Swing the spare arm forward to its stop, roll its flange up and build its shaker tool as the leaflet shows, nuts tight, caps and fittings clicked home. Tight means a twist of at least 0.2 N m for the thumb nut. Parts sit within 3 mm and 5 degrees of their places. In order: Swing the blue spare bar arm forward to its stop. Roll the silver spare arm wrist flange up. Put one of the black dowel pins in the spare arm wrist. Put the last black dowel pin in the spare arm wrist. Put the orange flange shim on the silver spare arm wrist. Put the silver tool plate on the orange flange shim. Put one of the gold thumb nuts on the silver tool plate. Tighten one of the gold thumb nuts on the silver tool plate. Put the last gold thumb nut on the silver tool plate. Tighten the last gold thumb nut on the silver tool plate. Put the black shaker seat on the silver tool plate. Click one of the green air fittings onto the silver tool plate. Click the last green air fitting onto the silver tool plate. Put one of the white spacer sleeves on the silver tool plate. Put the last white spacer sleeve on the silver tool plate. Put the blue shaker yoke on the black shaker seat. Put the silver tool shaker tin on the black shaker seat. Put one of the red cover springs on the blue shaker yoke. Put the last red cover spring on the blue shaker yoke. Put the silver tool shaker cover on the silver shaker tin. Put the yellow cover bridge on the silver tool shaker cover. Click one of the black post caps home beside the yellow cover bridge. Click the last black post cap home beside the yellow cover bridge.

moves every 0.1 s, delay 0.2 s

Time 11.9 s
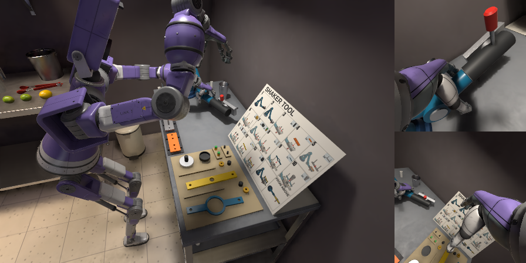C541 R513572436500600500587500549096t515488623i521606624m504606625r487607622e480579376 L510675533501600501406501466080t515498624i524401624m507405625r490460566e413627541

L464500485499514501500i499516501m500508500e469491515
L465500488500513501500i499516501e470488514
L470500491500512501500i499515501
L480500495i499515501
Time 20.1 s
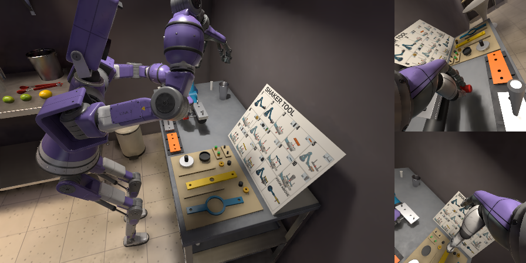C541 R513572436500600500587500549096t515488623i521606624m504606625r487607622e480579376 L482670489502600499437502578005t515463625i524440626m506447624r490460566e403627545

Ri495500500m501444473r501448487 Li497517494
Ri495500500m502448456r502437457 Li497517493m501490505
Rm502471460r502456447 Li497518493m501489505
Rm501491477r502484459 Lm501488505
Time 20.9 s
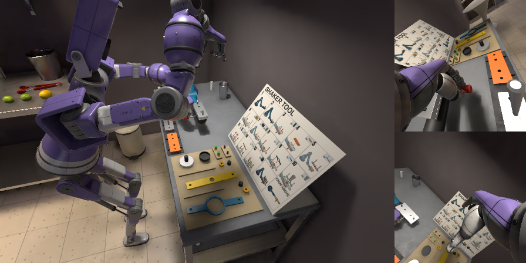C541 R513572436500600500587500549072t515488623i515605624m506543577r490540569e480579376 L482669489502600499437502577005t515463625i524441626m506446624r490460566e403627545

Rr500500499 Li496521491
Lm501485506
hold
Li496517492
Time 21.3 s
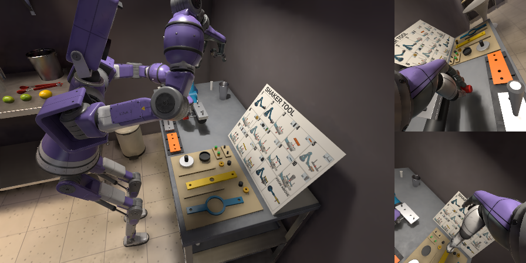C541 R513571436500600500587500549072t515488623i515605624m506543574r490540566e480579376 L482669489502600499437502577003t515463625i524445625m506445625r490460566e403627545

Li501498501m500488505
Li502490504
Li503488505m500490505
hold
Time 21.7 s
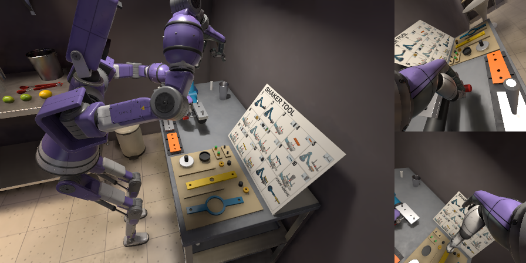C541 R513571436500600500587500549072t515488623i515605624m506543574r490540566e480579376 L481669489502600499437502578002t514464625i522453622m507441625r490460566e403627545

Lm500491505
Li501495502
Lm500492505
Li502494502
R502503501t500503501i500492502 L500507502i502493502m500493505
R505517502t500508502i500486502e501507490 L500496504501498502500
R509533503t500511501i500484501e501513481 L501484507501496502500i501496501
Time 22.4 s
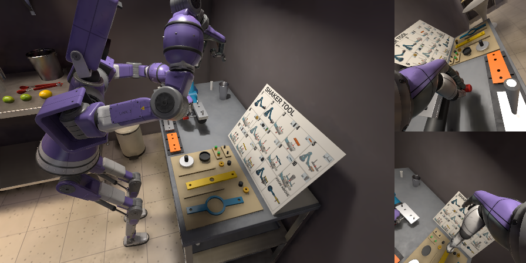C541 R513571436500600500587500549072t515488623i515605624m506543574r490540566e480579376 L481669490502600499437502578004t515463625i523445625m506442626r490460566e403626545

R511545503t500512501i500488500e499513473 L502480514500492501500i499501500m500497501
R511551502t500510500i500490500e499519474 L501482523500487500500i499503499m500506496
R511553502t500510500i500488500e501525483 L500486529500484500500m500508495
R512555504t500510500i500488500e501531487 L499490531501483501500m500507496
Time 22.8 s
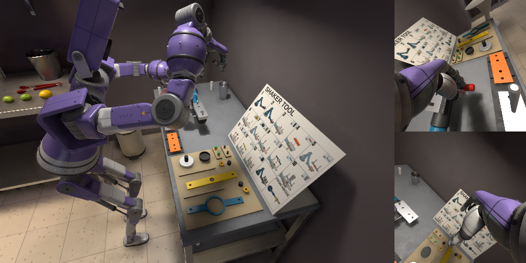C541 R517586437500600500587500549050t515500625i515587625m506543574r490540566e480585367 L482663494500600500430500572010t515463625i524441626m506435630r490460566e401622547

R512554504t500510500i500489500 L500490532501483501500
R511554503t500509500i500488500 L500488534500483500500
R512555502t500509500i500495500 L500488535500483500500
R512553503t500509500i500494500 L500489535501484501500
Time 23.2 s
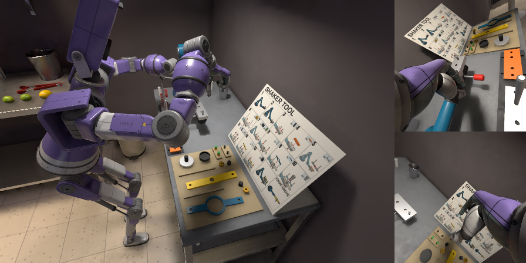C541 R521609438500600500587500549032t515512625i515574626m506543574r490540566e480598362 L482658507499600500415499552005t515463625i524443625m506443625r490460566e394618550

R512554504t500510500i500496500 L500490532501485501500
R512553503t500503499i500495499 L500491526500487500500
R511553502t501515496i502482495m500500498r500501498 L500495515500493500500
R511553503t500504500i499500500m500501500r501500500 L500498505
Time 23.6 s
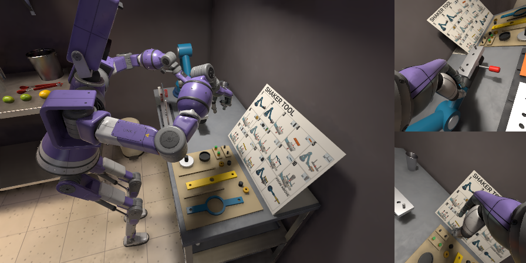C541 R527632440500600500587500549017t515523625i515566626m506543574r490540566e479611361 L482653522498600501405498531005t515463625i524443625m506443625r490460566e389614552

R512554503t500509498i500494498m500500499 L500500501501500500500
R512554503t501518494i502486494m500500498r500500498 L500500500
R511555503t499498501i499505501m500500501r500500501
R511553503m500500501
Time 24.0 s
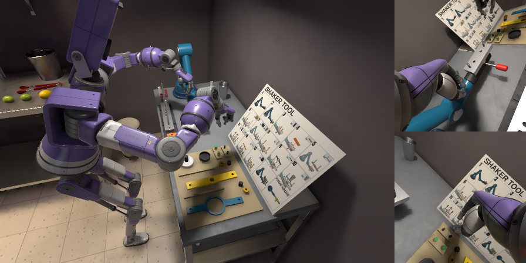C541 R532655441500600500587500549005t516531623i516559624m506544574r491540566e477621363 L482652524499600501404498527005t515463625i524443625m506443625r490460566e389614552

R508544502r500500502
R504534501e496511505
R501519501
hold
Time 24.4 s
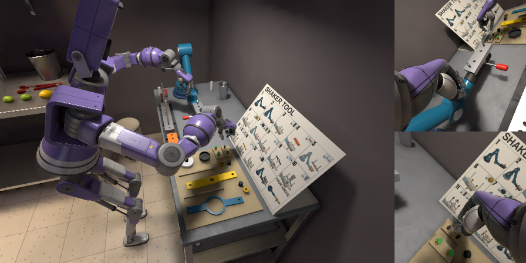C541 R535675442500600500587500549010t515529624i515564625m506544574r490540566e474629366 L482652524498600501404498527005t515463625i524443625m506443625r490460566e389613552

R500501500i500501500
hold
hold
hold
R500509500
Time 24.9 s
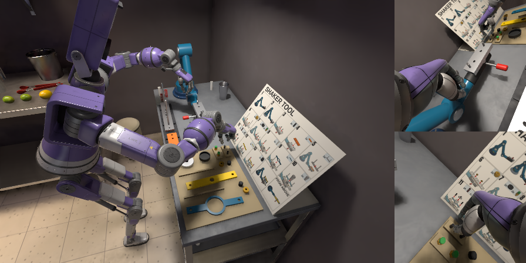C541 R536679442500600500587500549012t515528625i515565625m506544574r490540566e474630366 L482652524498600501404498527005t515463625i524443625m506443625r490460566e389613552

R500519499
R500523500
R500519500
R500511500
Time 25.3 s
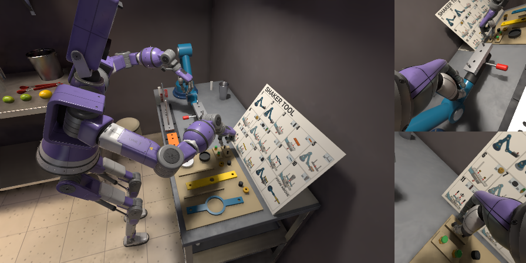C541 R536685442500600500587500549012t515528625i515565625m506544574r490540566e473632367 L482652524498600501404498527005t515463625i524443625m506443625r490460566e389613552

hold
R500500500
hold
Rt500504500i500498500
Rt500506500i500496500
Ri500496500
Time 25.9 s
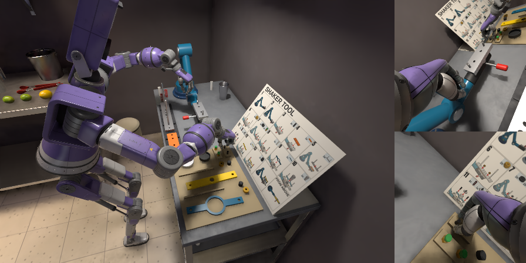C541 R536688442500600500587500549011t515528625i515565625m506544574r490540566e472634367 L482652524498600501404498527005t515463625i524443625m506443625r490460566e389613552

Rt500505500i500496500
Rt500505500i500495500
Rt500505500
Rt500505500i500495500
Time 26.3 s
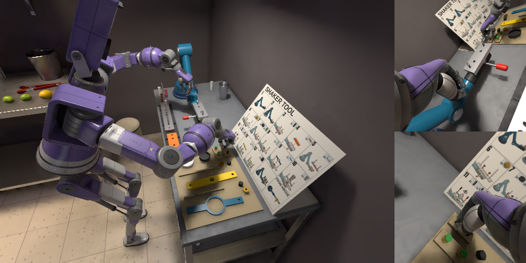C541 R536688442500600500587500549002t515535625i516560625m506544574r490540566e472634367 L482652524498600501404498527005t515463625i524443625m506443625r490460566e389613552

Rt500503499i500498499
Rt501506498i501493498m500500498r500500498
Rt501509496i501491496m500500497r500500497
hold
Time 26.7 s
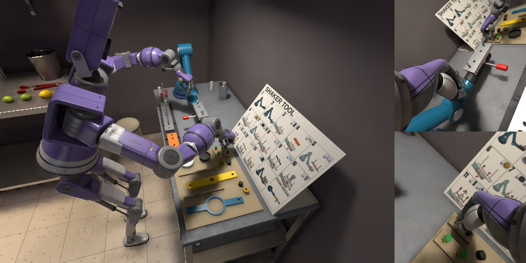C541 R536688442500600500587500549000t515537625i516558626m506544574r490540566e472634367 L482652524498600501404498527005t515463625i524443625m506443625r490460566e389613552

Rt501510497i501491497m500500497r500500497
Rm500500497r500500497
Rm500500497
Rt501509497m500500497r500500497
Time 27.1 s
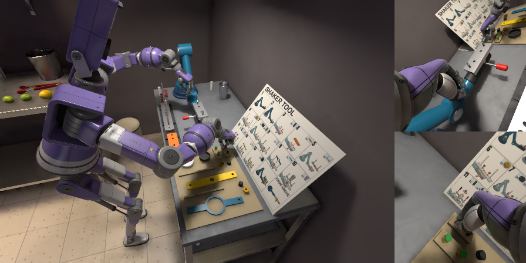C541 R536688442500600500587500549000t515537624i516557625m506544570r490540562e472634367 L482652524498600501404498527005t515463625i524443625m506443625r490460566e389613552

R499497501
R496484504m500500497r500501497
R491469509
R483461517
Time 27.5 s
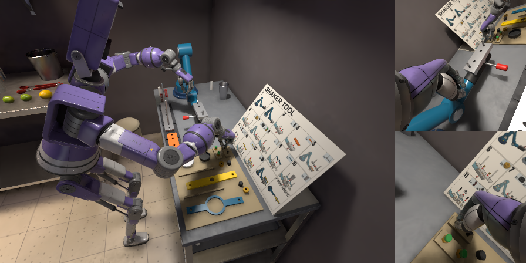C541 R535685442500600500587500549000t515537624i516558625m506544567r490541559e473633367 L482652524498600501404498527005t515463625i524443625m506443625r490460566e389613552

R476459524m500500497r500501498e509485508
R473459530
R474462533
R475463536m500501499r499501499
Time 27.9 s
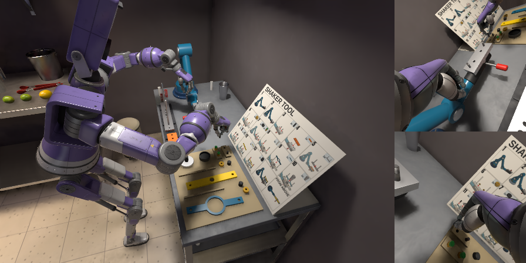C541 R526668452500600500587499549000t515537624i516557625m507544564r490542556e476627370 L481652524498600501404498527005t515463625i524443625m506443625r490460566e389614552

R476465538499501501500
R477467539
R477469540500500500500e504482538
R475477541e501485538
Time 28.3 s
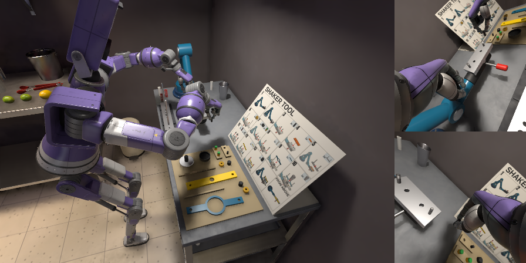C541 R516653468500600500588500548000t515537624i516557625m507545563r489543556e479622383 L482652524498600501404498527005t515463625i524443625m506443625r490460566e389613552

R475488540e497491537
R481507530
R488519518
R495517507
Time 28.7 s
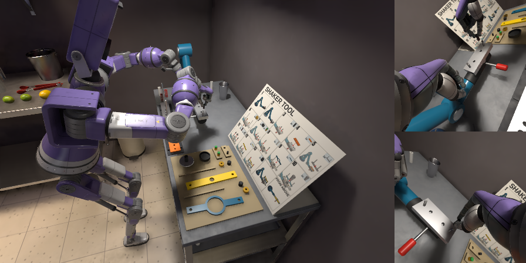C541 R506648484500600500587500549000t515537624i516557625m507545563r489543556e478618398 L481652524499600501404498527005t515463625i524443625m506443625r490460566e389613552

hold
hold
hold
R501503500
R501506501
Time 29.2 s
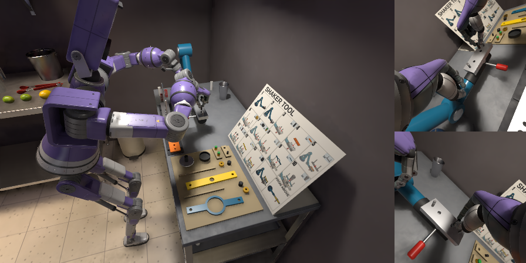C541 R505652486500600500587500549000t515537624i516557625m507545563r489543556e477620400 L482652524498600501404498527005t515463625i524443625m506443625r490460566e389613552

R500508501
R500509500
R500510500
R500509500
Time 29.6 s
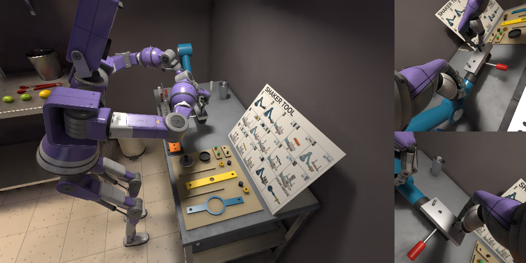C541 R505656486500600500587500549000t515537624i516557625m507545563r489543556e477622400 L482652524498600501404498527005t515463625i524443625m506443625r490460566e389613552

R500509500
R500509500
R500506500t502509497
hold
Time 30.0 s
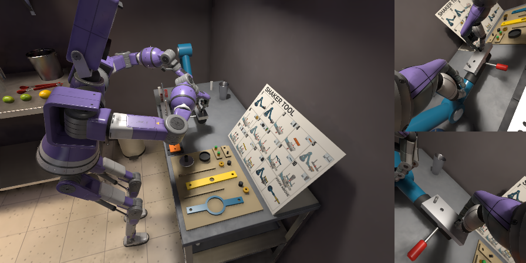C541 R505659486500600500587500549000t515537624i516557625m507545563r489543556e476624399 L481652524498600501404498527005t515463625i524443625m506443625r490460566e389613552

R500501500
hold
Rt502507498i501494498
Rt500502499i500498499
Rt500499500i500501500
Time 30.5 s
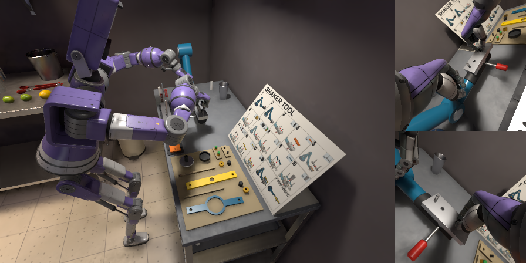C541 R505660486500600500587500549000t515537624i516557625m507545563r489543556e476624399 L481652524498600501404498527005t515463625i524443625m506443625r490460566e389613552

Rt500499500i500501500
Rt500498500i500502500
Rt500498500i499503500
Rt500494500i499506500m500500502r500499502
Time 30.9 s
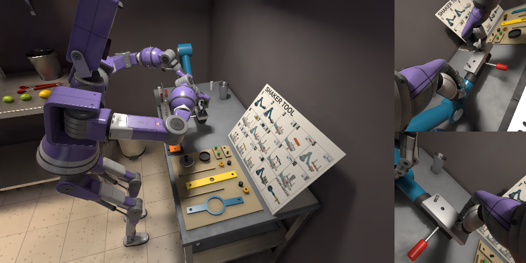C541 R505660486500600500587500549002t515535624i516558625m507545563r489543556e476624399 L482652524498600501404498527005t515463625i524443625m506443625r490460566e389613552

Rt500494500i499507500m500501504r500499505
Ri499506500m500499505r501497506
Rm500498508r501498507
Ri500501500m500497505
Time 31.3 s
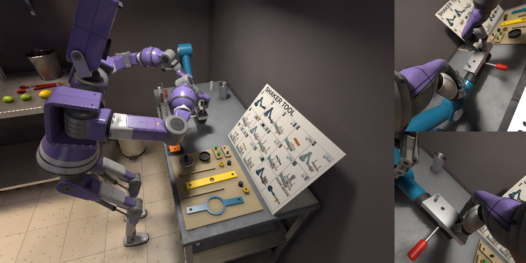C541 R505660486500600500587500549010t514530624i515564625m507546565r489542559e476624399 L482652524498600501404498527005t515463625i524443625m506443625r490460566e389613552

Rm500501503r500500504
R501498498i500499500m500500502
R504488490
R508479480m499500502
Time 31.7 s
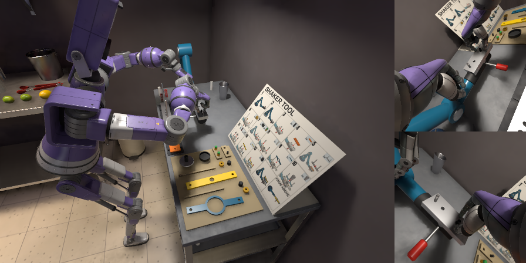C541 R505660486500600500587500549012t514529624i515567625m507544571r490540565e476624399 L482652524498600501404498527005t515463625i524443625m506443625r490460566e389613552

R516482466i500499500m499500502e509490470
R523492456
R527504453m500500501
R530513454
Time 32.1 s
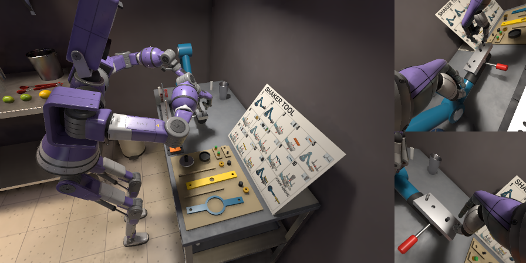C541 R510653475500600500587500548011t514529624i515566625m506543574r490540566e479622387 L481652524498600501404498527005t515463625i524443625m506443625r490460566e389614552

R531518455
R531518457e495503466
R531520456e494502467
R531523456e493503470
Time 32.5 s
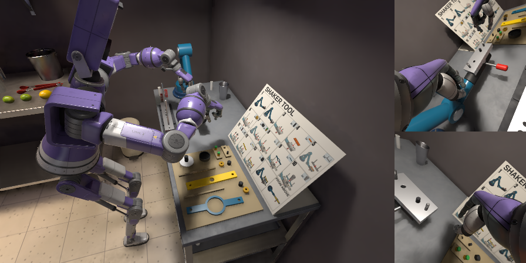C541 R522659456500600500587500549011t514529624i515566625m506543574r490540566e477624371 L482652524499600501404498527005t515463625i524443625m506443625r490460566e389613552

R528527458 Le499496501
R525530461
R517531473
R509530485
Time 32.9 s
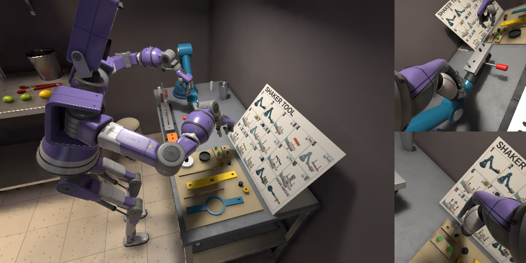C541 R535669437500600500587500549011t514529624i515566625m506543574r490540566e474626360 L482652524499600501404498527005t515463625i524443625m506443625r490460566e389612552

R504518494
R501506498
hold
hold
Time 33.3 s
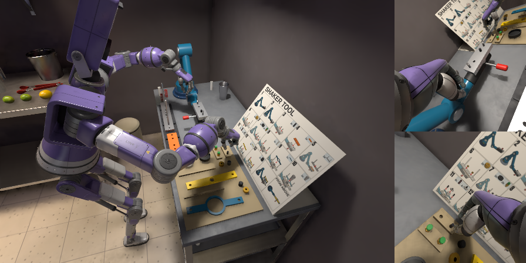C541 R539679431500600500587500549011t514529624i515566625m506543574r490540566e472629358 L482652524498600501404498527005t515463625i524443625m506443625r490460566e389612552

R500510500
R500519500
R500522501
R500518500
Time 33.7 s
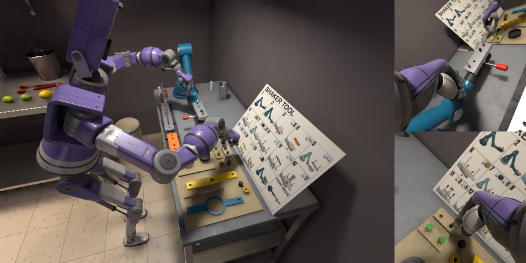C541 R538682431500600500587500549011t514529624i515566625m506543574r490540566e472631359 L481652524498600501404498527005t515463625i524443625m506443625r490460566e389612552

R500512500
hold
hold
hold
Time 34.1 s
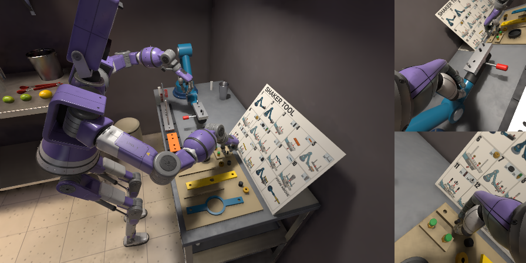C541 R538688431500600500587500549011t514529624i515566625m506543574r490540566e471633360 L482652524498600501404498527005t515463625i524443625m506443625r490460566e389612552

Rt500504500i500495500
hold
Rt500504500i500495500
Rt501504500i501495500
Rt501504500i501495500
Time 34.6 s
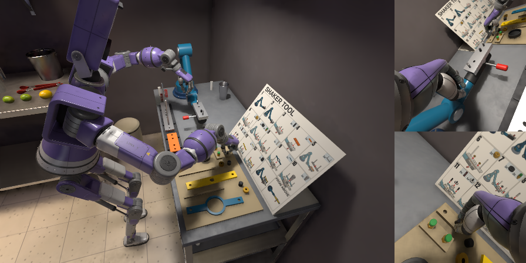C541 R538688431500600500587500549005t515532624i515561625m506543574r490540566e471633360 L482652524498600501404498527005t515463625i524443625m506443625r490460566e389612552

Rt500504500i500495500
Rt500504500i500495500
Rt500502499i500497499
Rt501506498i501493497m500500498r500500498
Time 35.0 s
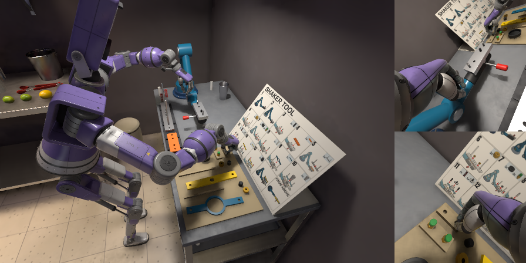C541 R538688431500600500587500549000t515535625i516557626m506543574r490540566e471633360 L482652524498600501404498527005t515463625i524443625m506443625r490460566e389612552

Rt501508497i502492496m500500497r500500497
Rt501509497i501491497m500500497
Rm500500497r500500497
Rm500500497r500500497
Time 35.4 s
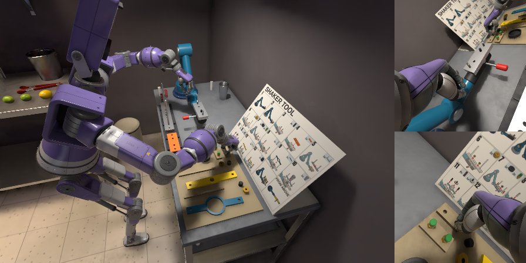C541 R538688431500600500587500549000t515536624i516556625m506544572r490540563e471633360 L482652524498600501404498527005t515463625i524443625m506443625r490460566e389612552

Rm500500497
Rm500500497r500500497
R498492503
R496478508m500500497r500501497
